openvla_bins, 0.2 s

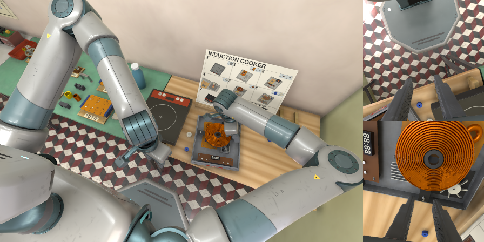R 251 66 830, 39 51 77, 13 -86 50, 35. L -92 142 666, 3 49 87, -84 -46 28, 42. Base. Camera 828, -3 -48 -87

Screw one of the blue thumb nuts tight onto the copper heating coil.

139 123 122 119 104 108 70 150 116 148 129 153 171 83 128 128 128
